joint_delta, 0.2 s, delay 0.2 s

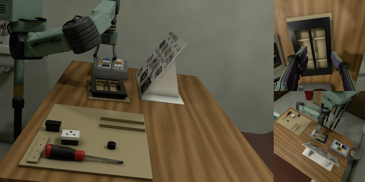R joints 36 105 -62 131 -60 100 -5, 483 174 125, 1 1 -100, -96 -29 -1, 58. Torso joints 583. Base. Camera 939 -1144 454, -21 93 -29, 95 26 14

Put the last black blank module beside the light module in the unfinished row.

R741494521531519506289500 B500500500
